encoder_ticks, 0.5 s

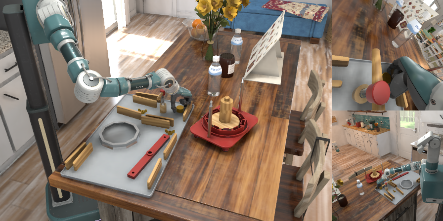R joints 18 56 -29 87 66 -46 -13, 542 -337 25, 0 1 -100, 92 38 0, 33, tips 15 14 124, 15 80 125, 6 44 74, -10 40 66, -21 39 59. Torso joints 887. Base. Camera 79 -1581 904, 25 79 -56, 95 -31 -2
2256,2690,1716,3038,2803,1530,1900,33,15,14,124,15,80,125,6,44,74,-10,40,66,-21,39,59,887,0,0,2048

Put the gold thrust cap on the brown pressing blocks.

2256,2690,1716,3038,2803,1530,1900,22,15,20,124,15,71,125,6,44,74,-10,40,66,-21,39,59,887,0,0,2048
